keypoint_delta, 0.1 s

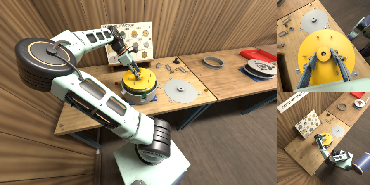R -1 420 514, 50 87 -3, -4 -1 -100, 53. Base. Camera 1462, 0 77 64, 100 0 0

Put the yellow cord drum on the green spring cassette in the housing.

R499502499500501487501501512
